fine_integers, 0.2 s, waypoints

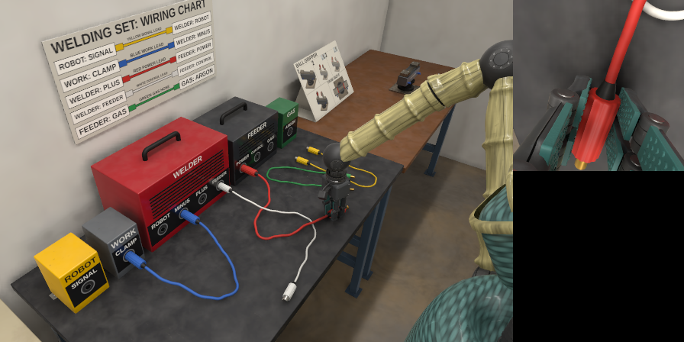R 585 -402 22, -4 -8 -100, 94 -34 -1, 25. Base. Camera 147 524 932, 52 -61 -60, -76 -64 0
58476,-40182,2213,25346,17747,-1238,2524,0,0,0

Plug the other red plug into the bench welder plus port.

58647,-39990,3964,25234,17831,-1242,0,-6,0,1
